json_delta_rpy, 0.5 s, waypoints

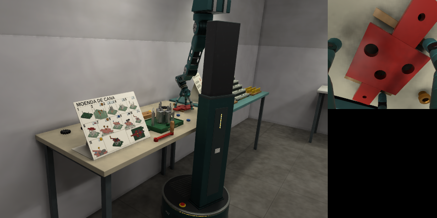R 386 -141 31, -1 0 -100, 98 22 -1, 148, tips 0 -83 153, 71 41 153, -72 41 152. Base. Camera -1232 1175 576, 80 -54 -27, -55 -83 4

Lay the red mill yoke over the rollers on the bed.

{"arm": {"position": {"x": -0.1, "y": 0.1, "z": -5.1}, "rotation": {"roll": 0.0, "pitch": 0.0, "yaw": 0.5}, "grip": 0.92, "thumb": {"thumb_x": 0.0, "thumb_y": 8.5, "thumb_z": 0.0}, "index": {"index_x": -6.5, "index_y": -3.5, "index_z": 0.0}, "middle": {"middle_x": 7.5, "middle_y": -4.5, "middle_z": 0.0}}}
